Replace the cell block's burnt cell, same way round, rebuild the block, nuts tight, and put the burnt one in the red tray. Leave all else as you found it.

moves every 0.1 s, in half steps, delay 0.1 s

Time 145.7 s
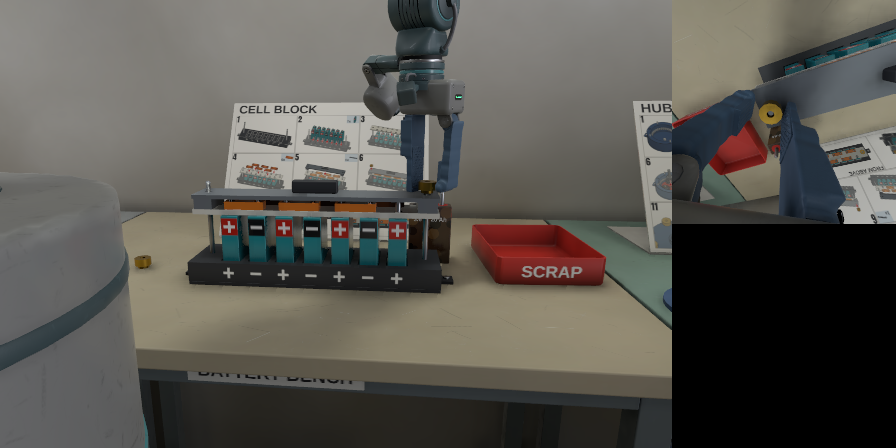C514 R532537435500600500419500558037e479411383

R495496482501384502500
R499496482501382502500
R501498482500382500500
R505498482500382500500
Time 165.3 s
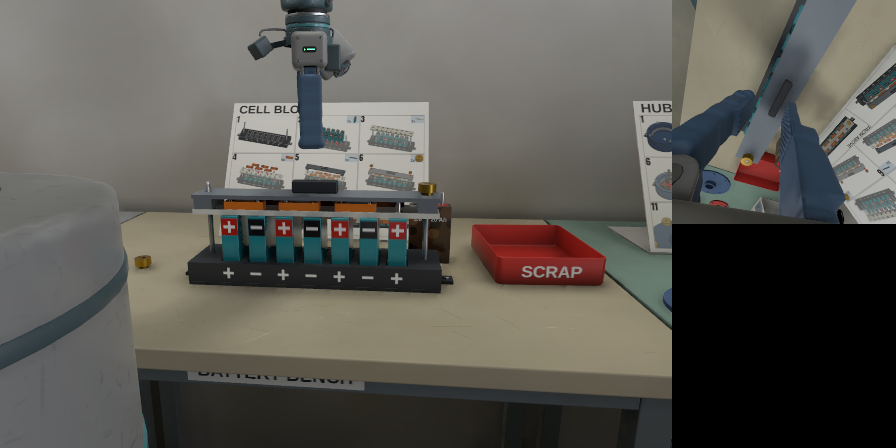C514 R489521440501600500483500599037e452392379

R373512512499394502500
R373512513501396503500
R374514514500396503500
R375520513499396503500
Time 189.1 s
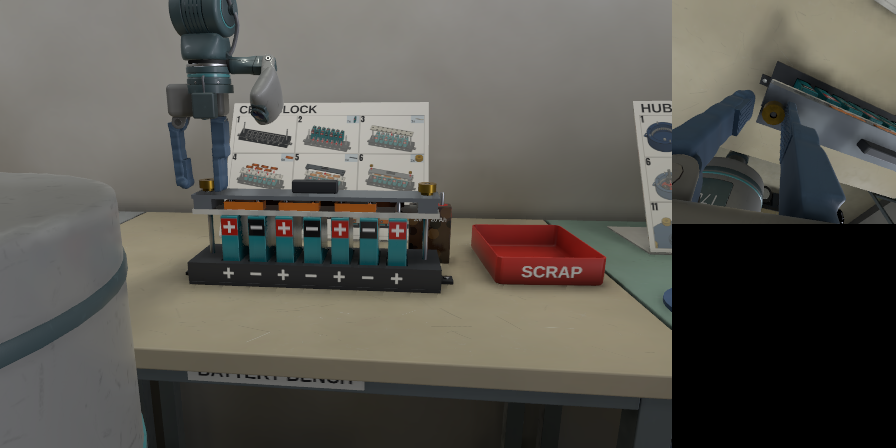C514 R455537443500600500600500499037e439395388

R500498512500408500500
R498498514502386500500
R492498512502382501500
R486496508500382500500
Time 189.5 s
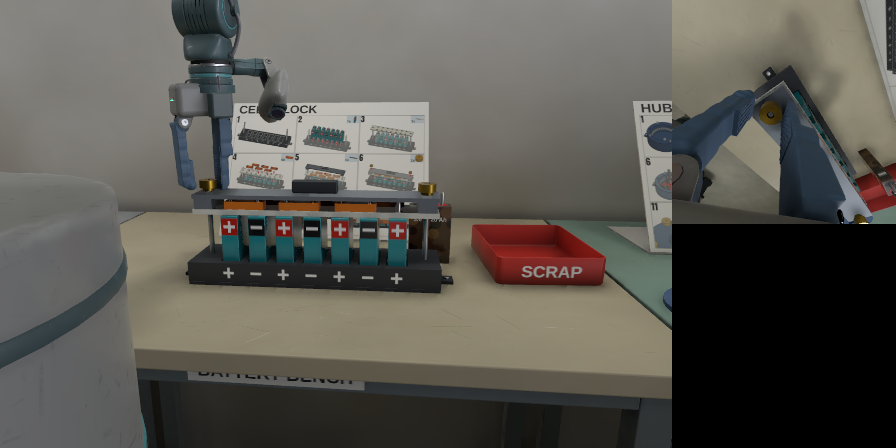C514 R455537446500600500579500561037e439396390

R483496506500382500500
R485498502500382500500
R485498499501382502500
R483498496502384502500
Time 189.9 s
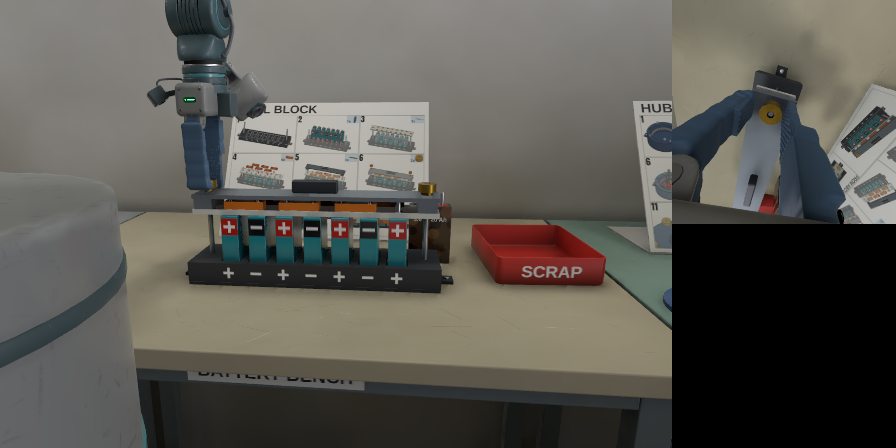C514 R452537447500600499503501600037e438396390

R483496492502384500500
R485496489500382500500
R486498488500382500500
R490498485501384501500
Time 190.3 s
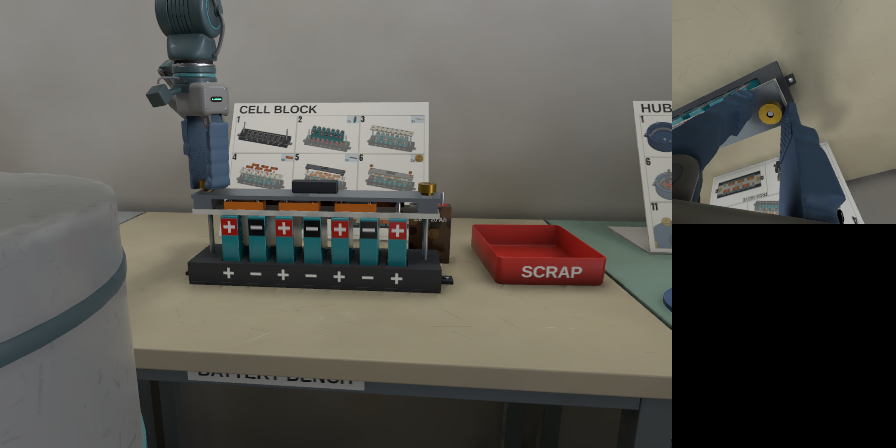C514 R448537446500600500425501566037e436396390

R493498483501384502500
R496498480500382500500
R501498482500382500500
R505496482500382500500
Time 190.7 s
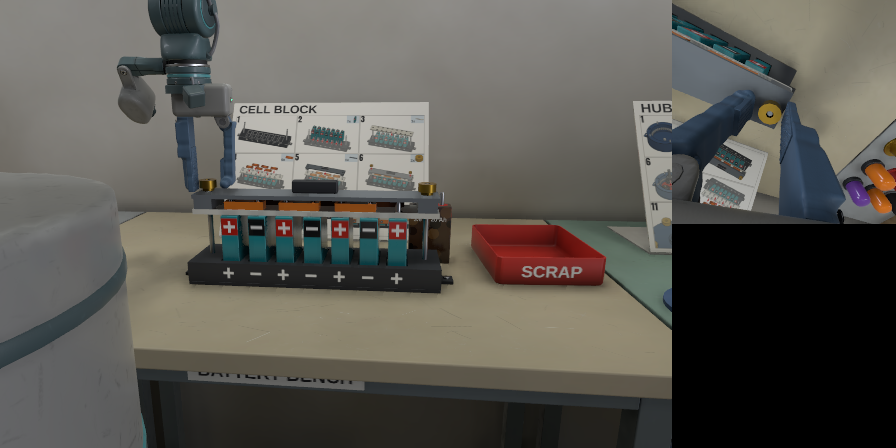C514 R447537443500600500401500485037e435394388

R507498483500384500500
R509498487500384500500
R512498489498382499500
R514496492499382498500
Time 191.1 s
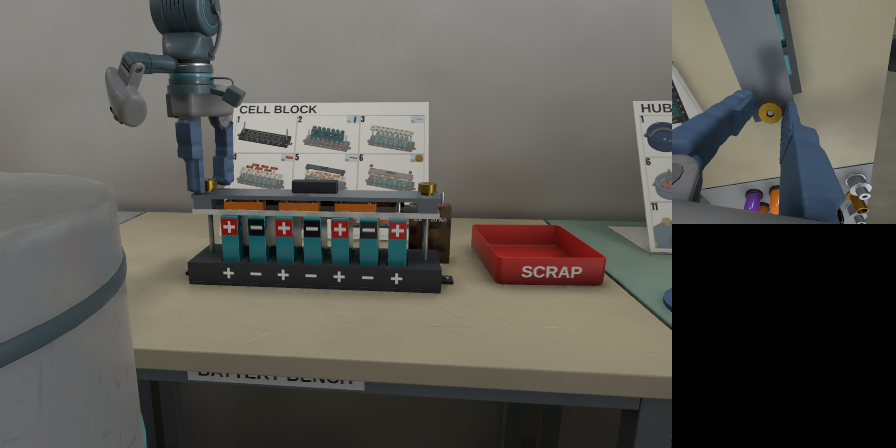C514 R449537440500600501448500415037e436393387

R515498493500382500500
R516498499500382500500
R514498502500386500500
R507496506500406500500
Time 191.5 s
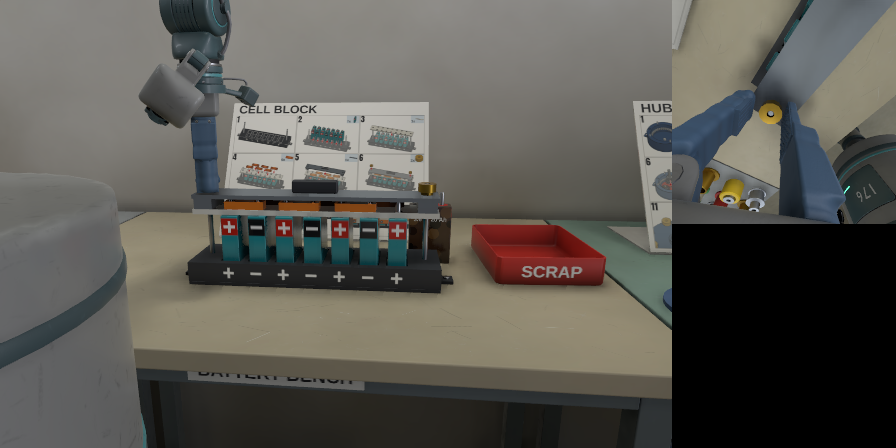C514 R453537439500600500533500405037e438393387

R503498508501430498463
R499498504501460498500
hold
hold
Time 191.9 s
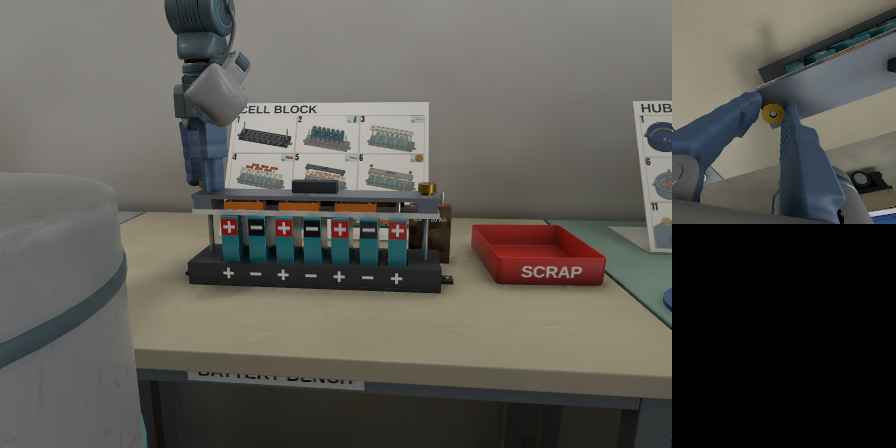C514 R454537441500600500570500429026e439394387

hold
hold
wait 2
R494498497500546500500
R490498493500594500500
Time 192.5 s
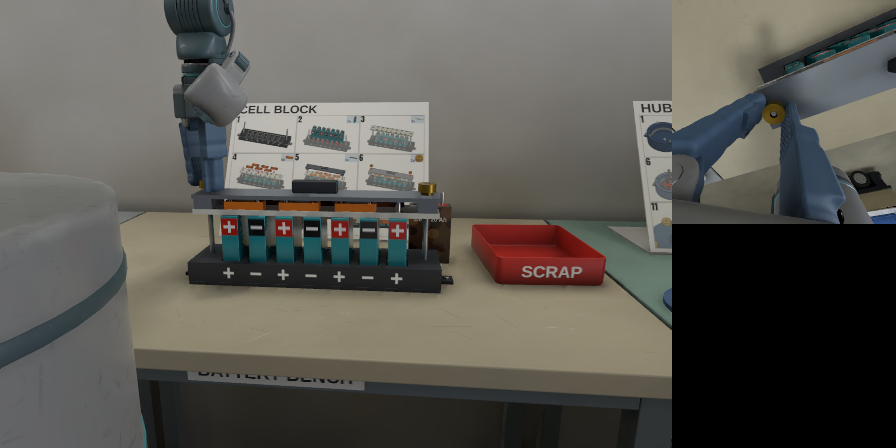C514 R454537441500600500570500428025e439394387

R486498495500612500500
R486498496500612500500
R486498499502612500500
R486498500502612500500
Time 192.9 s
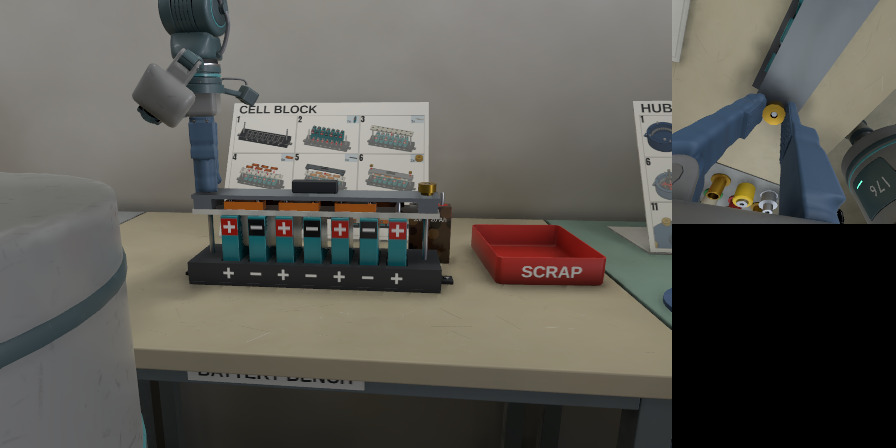C514 R452537440500600499502499400024e437394387

R488498502502612500500
R489498505500614500500
R490498507501614502500
R493498507503612500500
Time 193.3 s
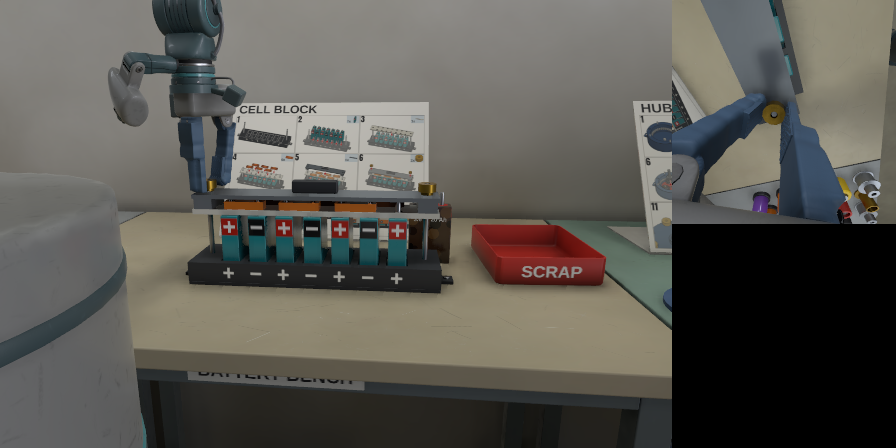C514 R449537441500600499426500432024e436394388

R495498509503612499500
R497498509500612500500
R499498508500612500500
R501498508502614498500
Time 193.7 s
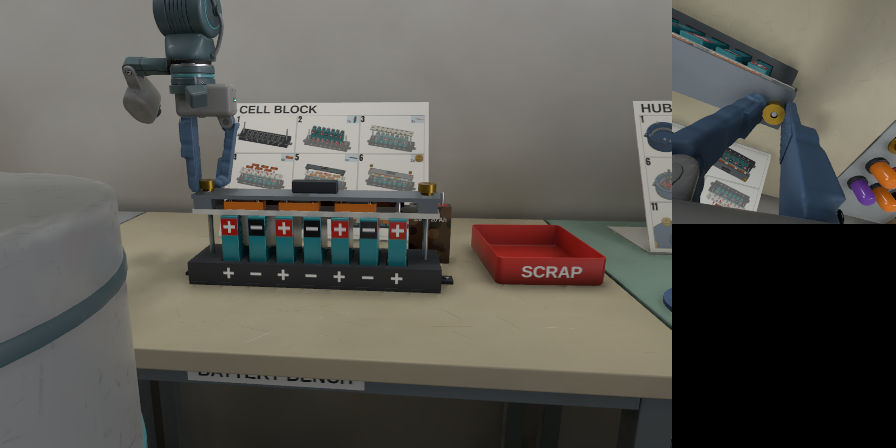C514 R449537444500600499400500509024e436395389

R504498507501614498500
R506498506499612498500
R507498505500612500500
R509498502500612500500
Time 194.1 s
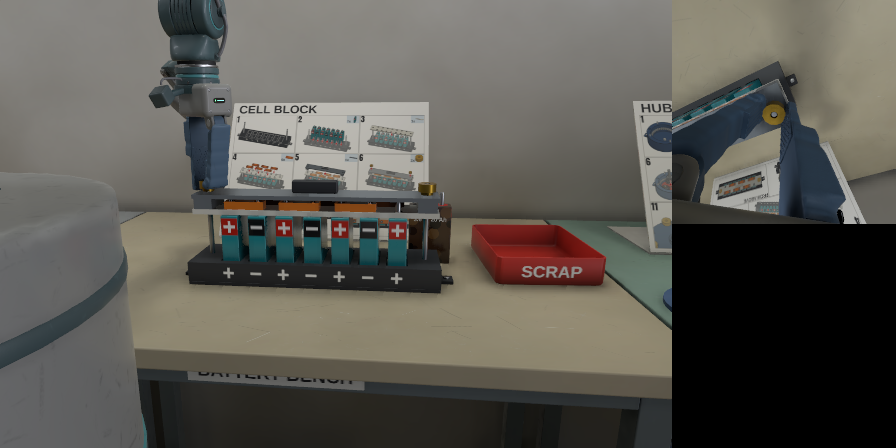C514 R450537446500600500441500580024e437396390

R509498500499612497500
R509498498498614498500
R508498494500614498500
R507498493500612500500
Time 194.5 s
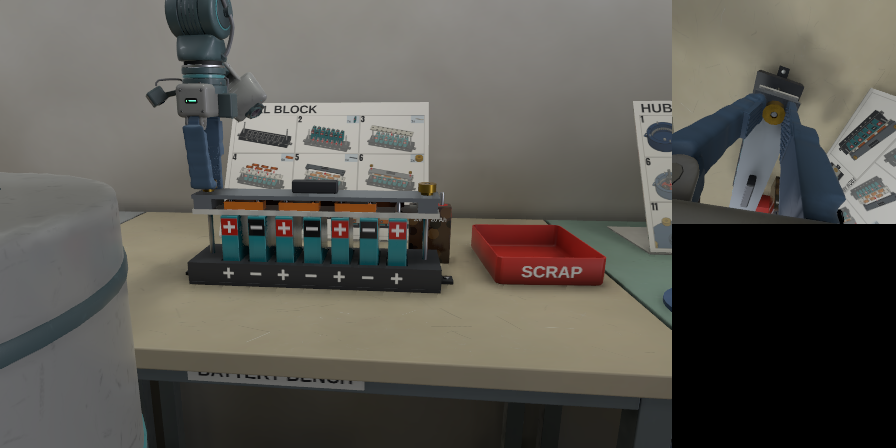C514 R452537446500600500520500598024e438396390

R507498491498612501500
R505498489498614501500
R502498489499614499500
R500498488498606499500
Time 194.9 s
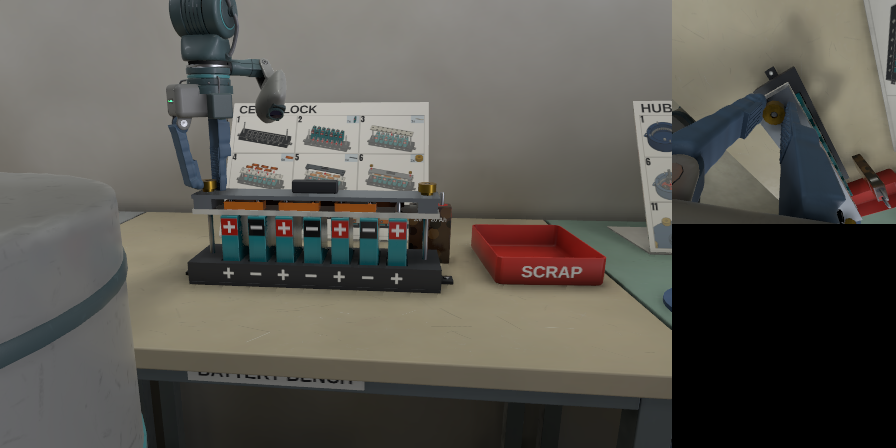C514 R454537445500600501587500550024e439396389

R499498491499570502500
R499498496500530500513
R498498498500508500500
hold
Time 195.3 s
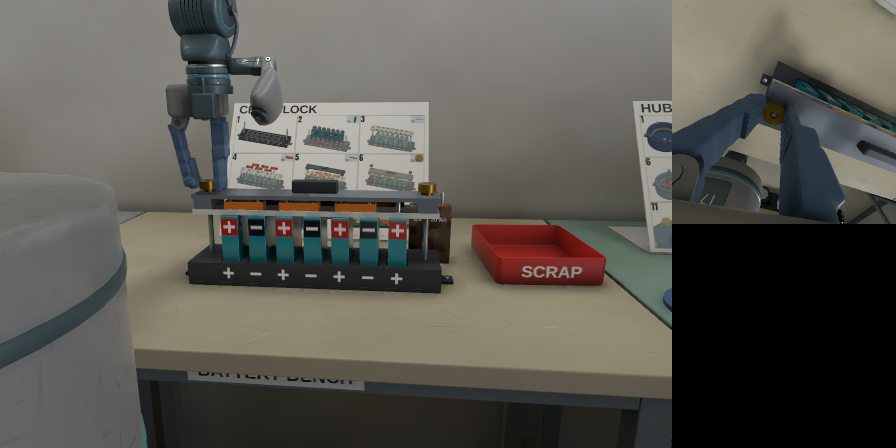C514 R455537443501600500600499499024e439395389

hold
R498496498500492500500
R500496504500452500500
R500496510500408500500
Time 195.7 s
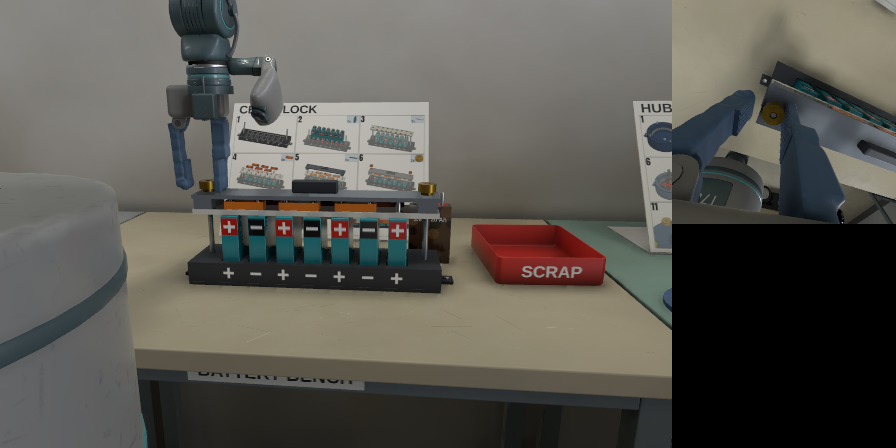C514 R455537443500600500600500501037e439395389

R496498512500386500500
R492498512500382500500
R487498509500382500500
R484498507500382500500
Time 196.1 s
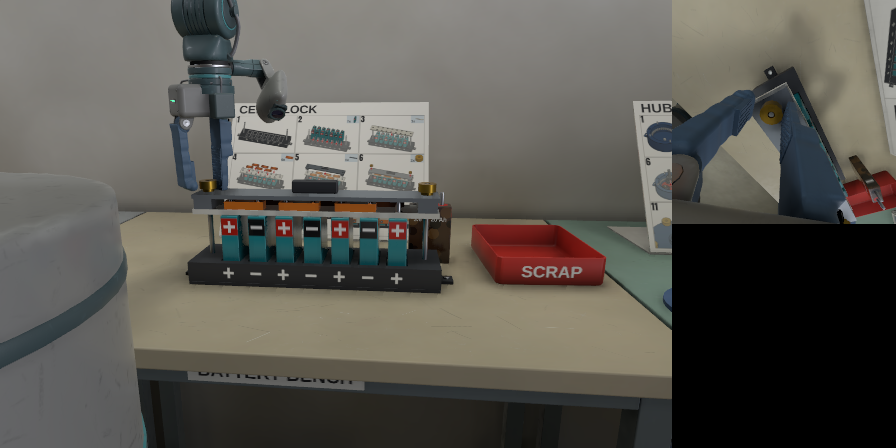C514 R454537446500600500572500570037e439396390

R483496504501382502500
R483496500501382502500
R483496494502384500500
R483498492502384500500
